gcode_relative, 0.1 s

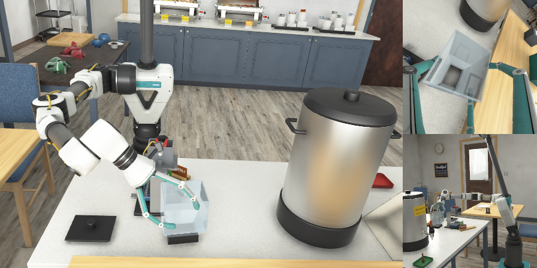R 805 96 119, 9 70 -71, 100 -3 9, 106, tips 0 -81 198, 41 27 199, -41 26 200. Base. Camera 1494 -2 700, -88 17 -45, 15 99 8

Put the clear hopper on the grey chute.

G91 G1 X-0.8 Y-0.2 Z10.0 A0.0 B0.0 C0.0 S91.5
